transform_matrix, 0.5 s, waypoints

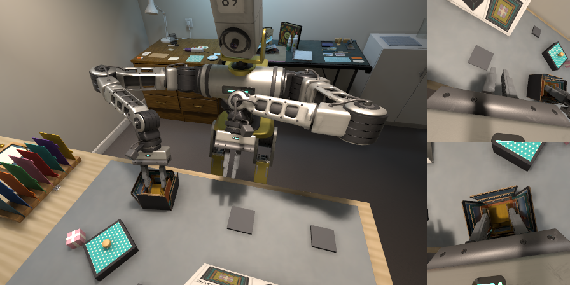R 436 -215 87, 41 8 -91, 18 -98 -1, 44. L 398 27 154, 62 -4 -78, 16 -97 17, 14. Base. Camera 771 114 634, -70 -24 -68, -26 96 -7
right matrix: 0.894 0.176 0.412 0.436 0.156 -0.984 0.083 -0.215 0.420 -0.010 -0.908 0.087; gripper: 0.044
left matrix: 0.767 0.156 0.623 0.398 0.230 -0.972 -0.039 0.027 0.599 0.173 -0.782 0.154; gripper: 0.014
base: 0.000 0.000 0.000

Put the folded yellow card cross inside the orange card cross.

right matrix: 0.893 0.177 0.413 0.436 0.157 -0.984 0.083 -0.213 0.421 -0.009 -0.907 0.079; gripper: 0.040
left matrix: 0.767 0.156 0.623 0.398 0.230 -0.972 -0.040 0.027 0.599 0.173 -0.782 0.154
